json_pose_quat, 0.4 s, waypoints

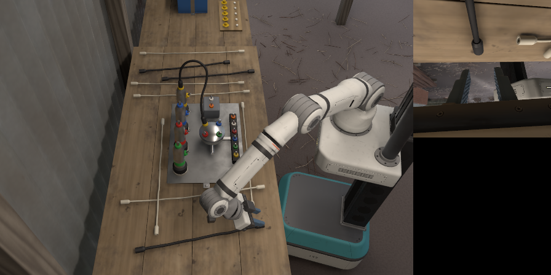R 332 512 918, -61 -34 -72, 47 -88 1, 35. Base. Camera 337 1122 2057, 18 -61 -77, -96 -28 0
{"arm": {"position": [0.332, 0.512, 0.918], "rotation": [0.098, 0.899, 0.224, -0.364], "gripper": 0.035}, "base": [0.000, 0.000, 0.000]}

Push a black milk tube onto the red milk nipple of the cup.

{"arm": {"position": [0.326, 0.513, 0.864], "rotation": [0.095, 0.896, 0.226, -0.369]}}
